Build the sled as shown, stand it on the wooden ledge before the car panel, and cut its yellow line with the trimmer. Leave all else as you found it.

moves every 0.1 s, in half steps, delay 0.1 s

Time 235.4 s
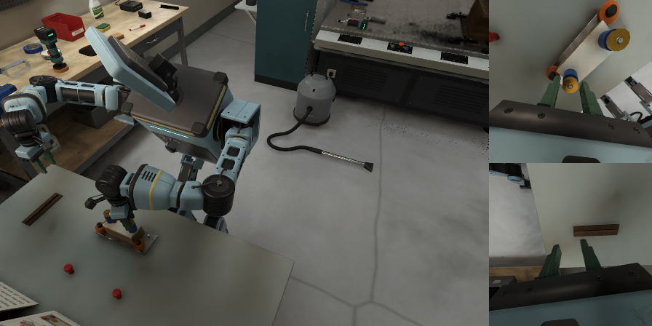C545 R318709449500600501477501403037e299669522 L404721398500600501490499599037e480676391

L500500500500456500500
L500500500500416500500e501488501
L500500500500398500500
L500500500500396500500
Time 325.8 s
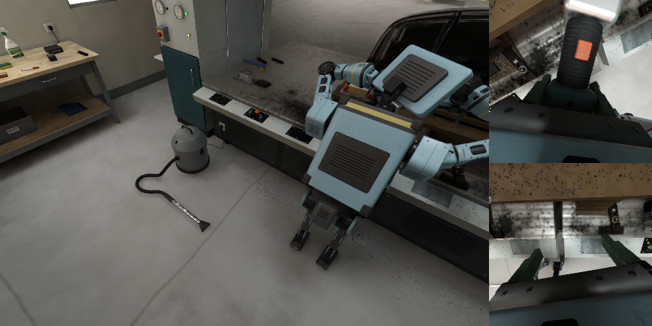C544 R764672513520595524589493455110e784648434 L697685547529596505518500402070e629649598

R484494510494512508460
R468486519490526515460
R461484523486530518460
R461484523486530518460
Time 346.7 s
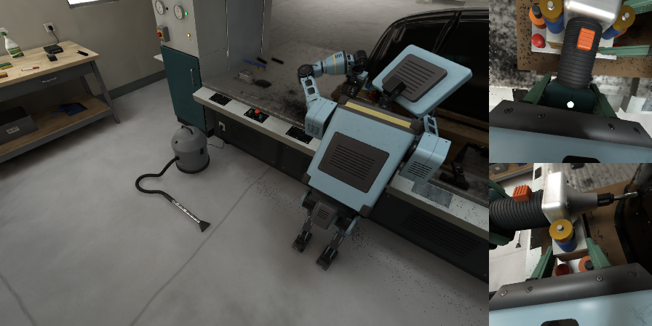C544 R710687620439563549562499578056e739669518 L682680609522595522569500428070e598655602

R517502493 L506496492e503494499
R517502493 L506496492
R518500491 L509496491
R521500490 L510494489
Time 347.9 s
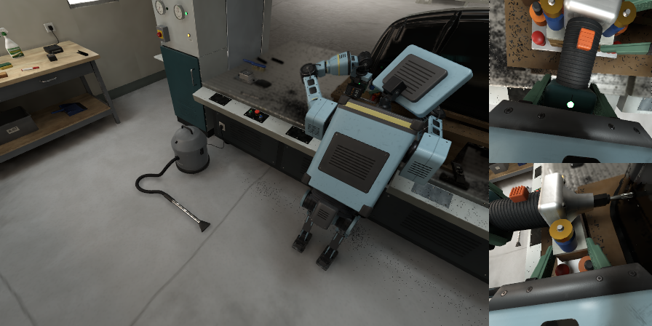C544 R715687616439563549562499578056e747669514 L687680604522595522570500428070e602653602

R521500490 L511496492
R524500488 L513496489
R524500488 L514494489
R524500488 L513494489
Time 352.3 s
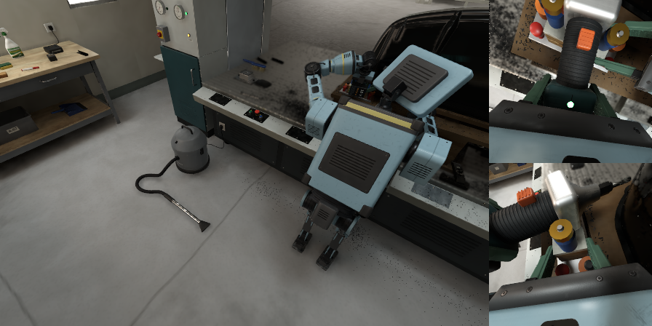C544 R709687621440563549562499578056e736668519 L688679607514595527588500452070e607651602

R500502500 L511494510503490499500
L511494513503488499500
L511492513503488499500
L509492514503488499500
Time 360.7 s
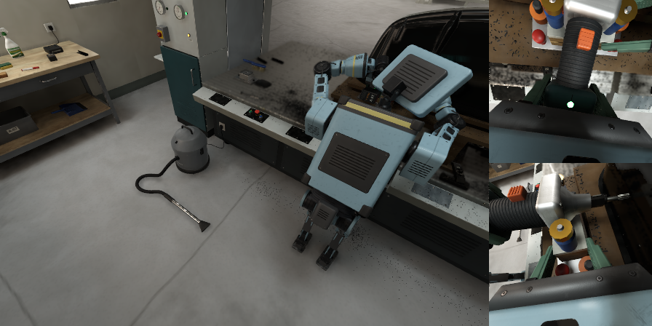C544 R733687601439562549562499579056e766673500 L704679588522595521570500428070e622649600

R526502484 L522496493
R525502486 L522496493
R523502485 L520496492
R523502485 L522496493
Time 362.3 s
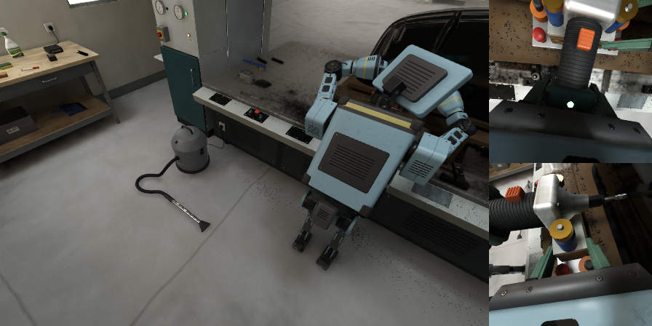C544 R746687591439562549562500578056e774675490 L716679577521595521570500428070e636646595

R523502485 L521496495
R520502488 L517496498
R515502492 L512496502
hold
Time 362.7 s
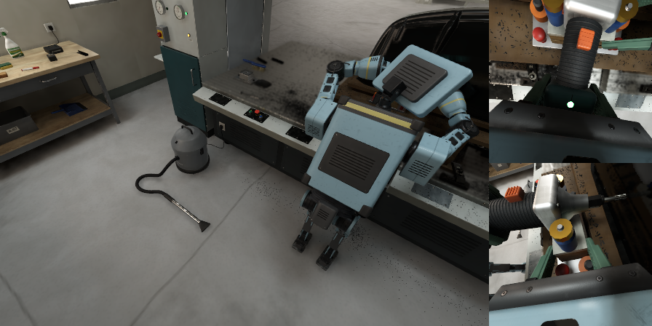C544 R748687589439562549562500578056e775675488 L719679575521595521570500428070e638646594

hold
L507496504
R509504496
R512504495 L508496502
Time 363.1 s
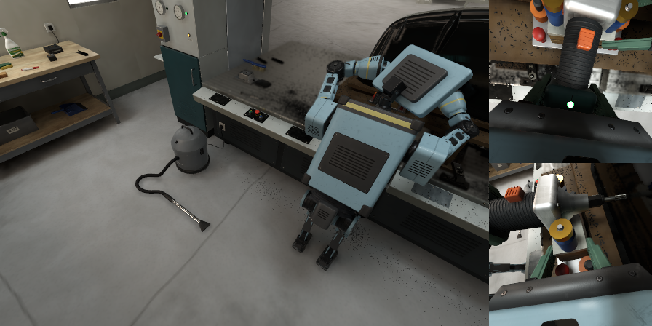C544 R748687589439562549562500578056e775675488 L719679575521595521570500428070e639645593

R515504492 L512496499
R519504490 L515496497
R521504486 L516496495
R521504486 L517496493
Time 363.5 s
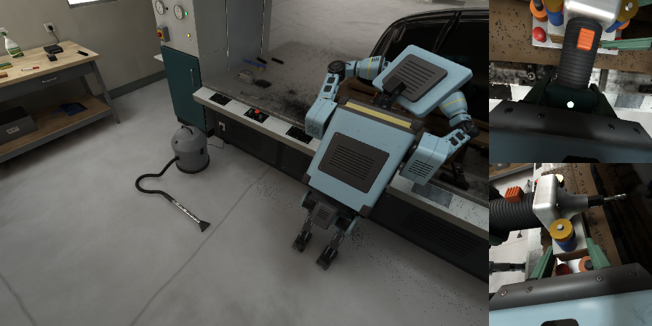C544 R750687588439563549562500578056e775675487 L720679574521595521570500428070e640645593

R521504486 L519496494
R523504485 L520496492
R523504485 L520496492
R523504485 L520496492
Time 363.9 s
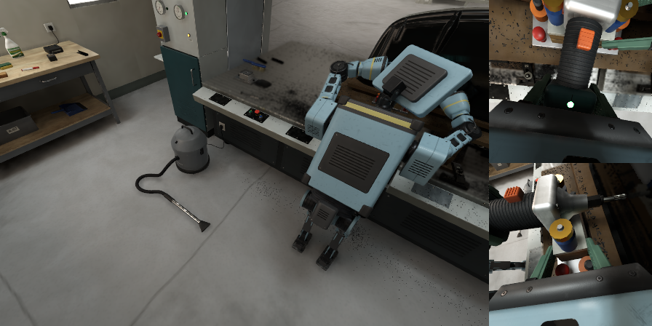C544 R753687585439563549562500578056e777676485 L723679571521595521570500428070e643645591

R523504485 L520496492
R523504485 L520496492
R523504485 L520496492
R522504484e508494484 L520496492503500499500
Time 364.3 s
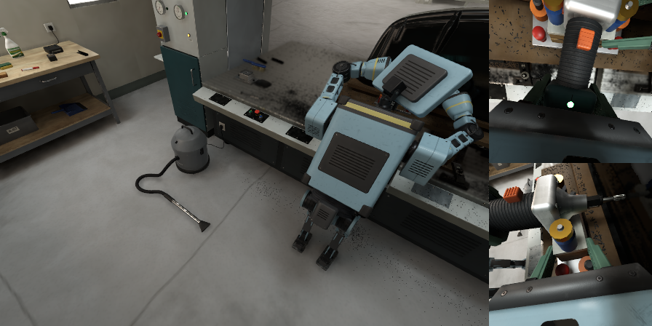C544 R756687583439563549562500578056e778676483 L726679569521595521570500428070e646645589

R522504484 L520496492
R524504483 L520496492
R524504483 L520496492
R523504485 L519494494
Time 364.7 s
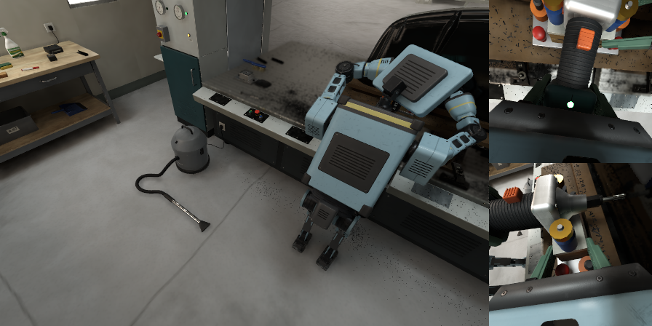C544 R759687580439563549562500578056e779676481 L729679566521595522570501428070e649644587

R523504485 L519494494
R523504485 L520496492
R523504485 L520496492
R523504485 L520494492
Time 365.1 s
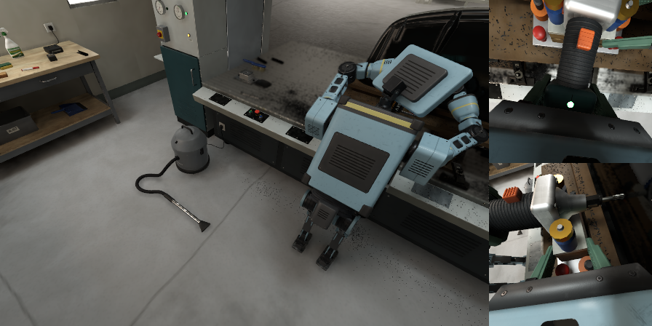C544 R762687578439563549562500578056e780676479 L732679564521595522570501428070e653644585

R523504485 L519494494
R524504483 L519494494
R524504483 L522496493
R523504485 L522496493
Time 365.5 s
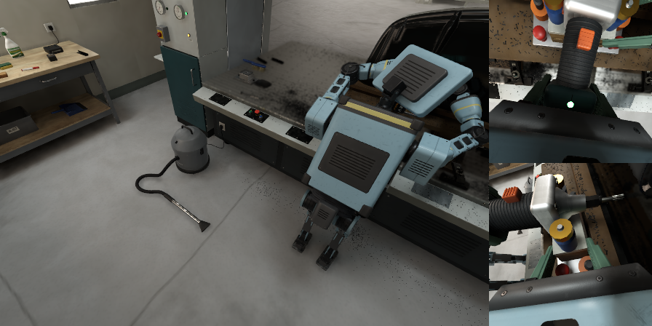C544 R765687575439563549562500578056e781676477 L735679561521595521570501428070e656644583

R523504485 L519494494
R523504485 L519494494
R523504485 L521494495
R522504484 L521494495
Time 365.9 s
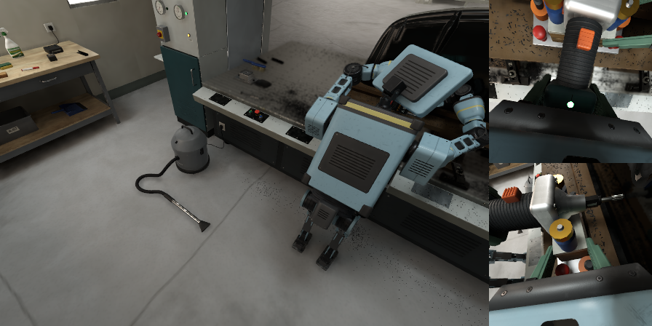C544 R768687573439563549562500578056e782677475 L738679558521595521570501428070e659643580

R521504486 L518496496
R516504490 L513496500
hold
L505494507
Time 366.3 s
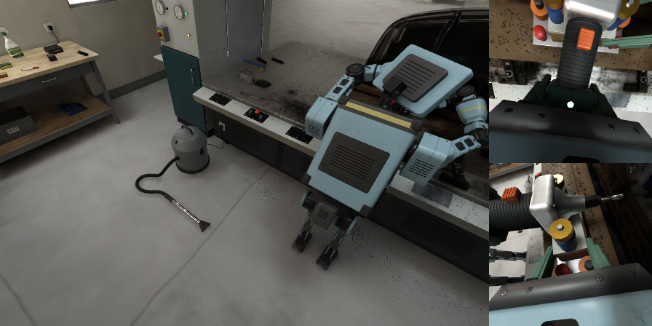C544 R771687571439563549562500578056e783677474 L740679557521595522570501428070e661643578

hold
hold
R506504497
R505504498 L503494508 B500499500
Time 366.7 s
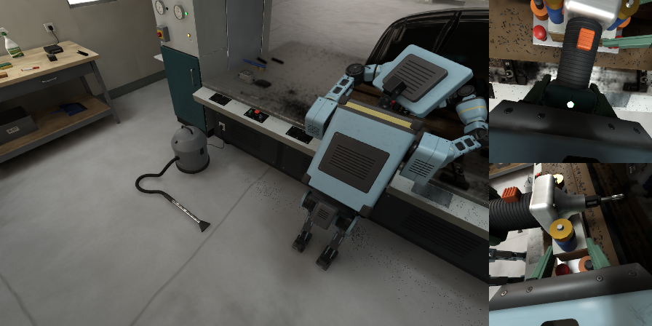C544 R771687571439563549562500578056e783677474 L740679557521595521570501428070e661643578

R504504500 L502494510 B500498500
R502504501 L501496512 B500497500
R501504503 L499496511 B500496500
R499504502 L498494512501500498500 B500495501
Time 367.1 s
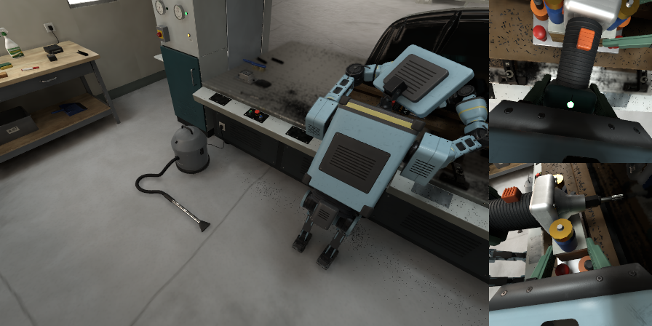C544 R771687571439563549562500578056e783677474 L740679557521595521569501428070e661644578

R498504504 L496494512 B501494501
R495504504e500492500 L495494513 B501494500
R495504506 L494496515 B500493500
R495504506 L494496517e486496509 B500492500
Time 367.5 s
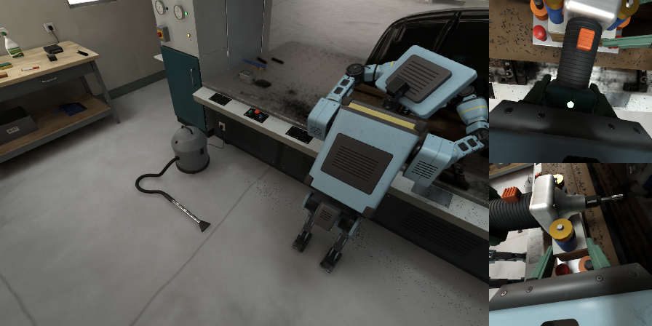C544 R771687571439563549562500578056e785676473 L740679557521595521569501428070e661644578

R494504508 L492494516e483496511 B500491501
R492504507 L491494518e483498511 B501491501
R491504509 L489494517e482500513 B501490501
R490504511 L488496519e482500513 B500490500
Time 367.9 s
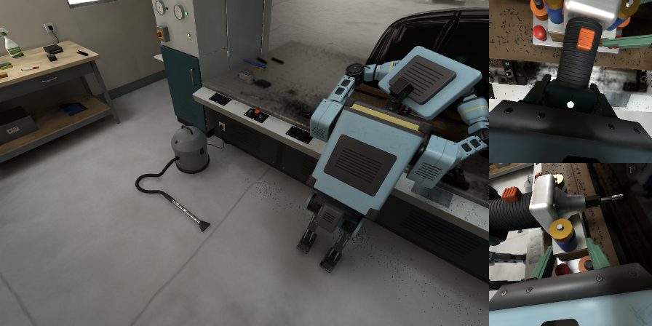C544 R771687571439563549562500578056e787676473 L740679557521595521569500428070e661644578

R489504512 L487494520e480498512 B500489500
R487504511 L485494521e479502514 B501488501
R487504511 L485494521e479500514 B501487501
R486504513 L485494521e477498513 B501487501
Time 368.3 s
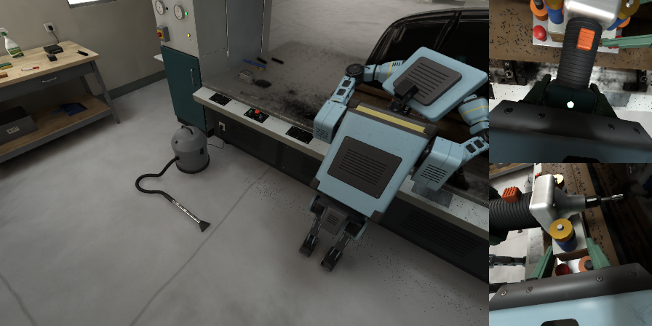C544 R771687571439563549562500578056e790676472 L740679557522595521569500428070e661644579

R485504515 L484496523e475498514 B500486501
R484504514 L481496524e475500514 B500486501
R483504516 L481494524e475500514 B501486501
R481504515498500499500 L479494523e475502514 B501485501
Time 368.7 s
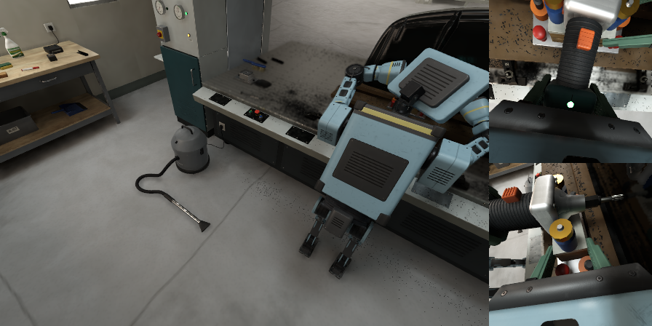C544 R771687571439563549562500578056e794676471 L740679557522595521569500428070e660644578

R480504517 L478494525e473500513 B501484501
R480504517 L478496525e474498511 B501484501
R480504517 L478494525e473502513 B501484501
R479504519 L477494527501498498500e471500512 B501484501
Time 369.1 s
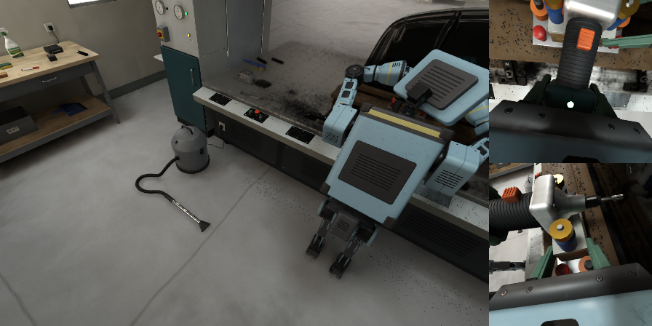C544 R770687571439563549562500578056e797675471 L740679557522595521569501428070e660645577

R479504519 L477494527e471502512 B501484501
R478504520498500499500 L477494527e471504512 B500483501
R478504520 L477496527e469502511 B500483501
R478504520 L476494526e470500509 B501483501
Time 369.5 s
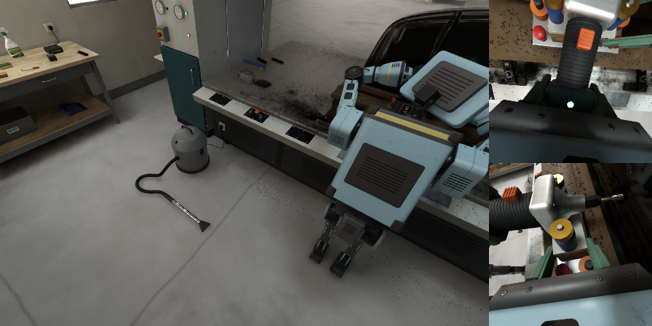C544 R770687571439563549562500578056e801675470 L740679557522595521569500428070e660646576

R476504519 L476494526500498500500e470502509 B501483501
R476504519 L476494526e470504509 B501483501
R476504519 L476496526e471502508 B501483501
R476504519 L476496526e469500507 B501483501
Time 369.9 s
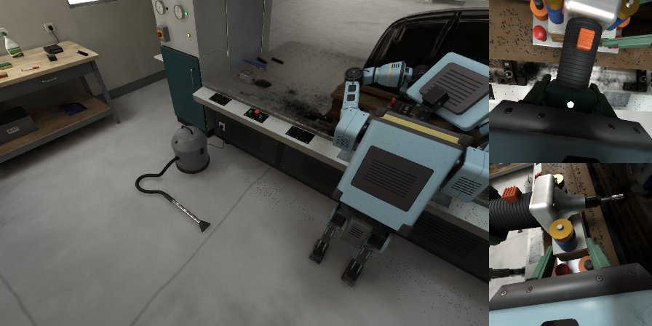C544 R770687571439563549562499578056e804674470 L740679557522595521569500428070e659647574

R478504520498500499500 L476494526e469502507 B501483501
R478504520 L476494526e474506507 B501483501
R478504520 L476494526e472504506 B501483501
R478504520 L476496524e470502505 B500484501
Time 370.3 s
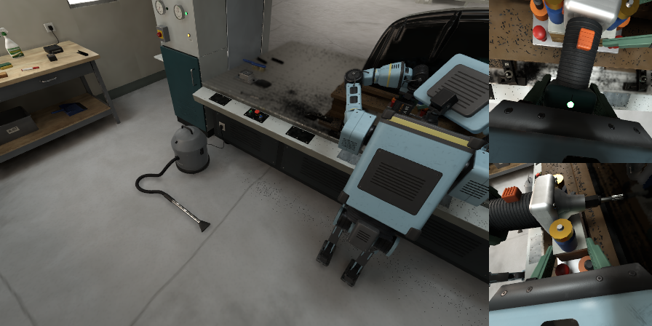C544 R770687571439563549562499578056e807674470 L740679557522595521569500428070e658648571

R478504520 L476496524e471500503 B500484501
R479504519 L476496524500498500500e473504504 B501484501
R479504519 L476494524e473506504 B501485501
R480504517 L477494522e476506503 B501485501
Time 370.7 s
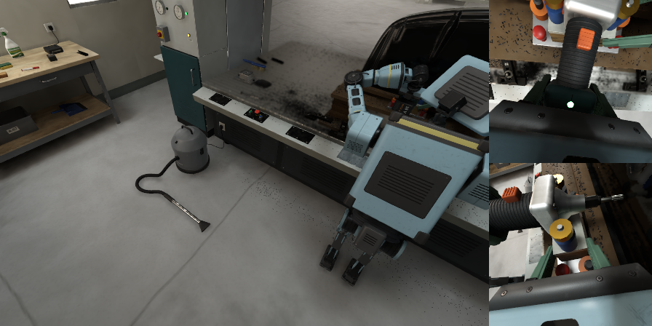C544 R770687571439563549562499578056e809673470 L740679557522595521569500428070e658650568

R480504517 L477496522e477504501 B501485500
R480504517 L480496521e475500501 B501486500
R483504516 L480494521e479502501 B500487501
R485504517 L482496522e479502501 B500487501
